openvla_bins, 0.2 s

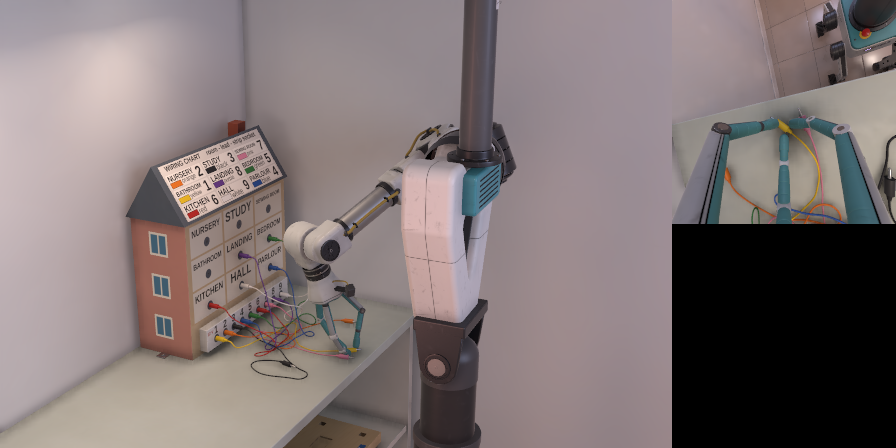R 29 284 2216, 33 85 41, -89 42 -16, 18, tips 0 -16 199, 13 8 199, -14 8 199. Base. Camera 1011, -1 -94 -33

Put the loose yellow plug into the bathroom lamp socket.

129 128 128 128 128 128 28 128 128 128 128 128 128 128 128 128 128 128 128
